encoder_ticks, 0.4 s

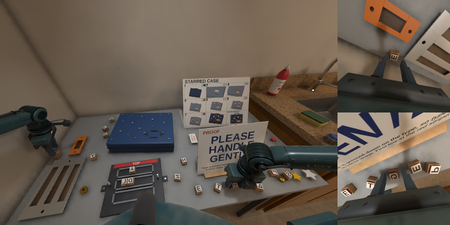R joints 87 80 -125 134 -119 64 -107, 264 -306 23, 0 0 -100, -20 -98 0, 42. L joints 84 50 -107 57 88 -74 115, 534 482 56, -5 18 -98, -96 -27 0, 38. Torso joints 411. Base. Camera 114 -14 550, 77 -12 -62, -16 -99 0
3036,2958,628,3574,697,2777,826,42,3007,2621,832,2701,3053,1201,3354,38,411,0,0,2048

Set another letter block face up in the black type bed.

3036,2958,628,3574,697,2777,826,0,3007,2621,832,2701,3053,1201,3354,38,411,0,0,2048
